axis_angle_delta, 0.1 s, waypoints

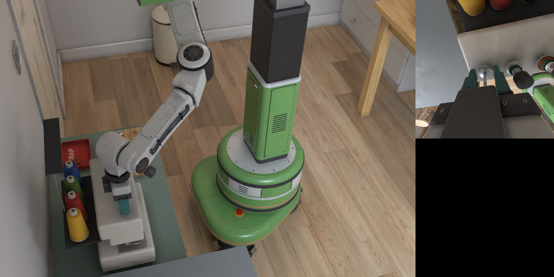R 623 514 974, 0 0 -100, -8 -100 0, 40. Base. Camera 709 1486 2128, -24 -69 -69, -94 33 0

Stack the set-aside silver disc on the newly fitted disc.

position: 0.0 0.0 1.4; rotation: 0.71 -0.69 0.10 0.1; gripper: 4.1
base: 0.0 0.0 0.0
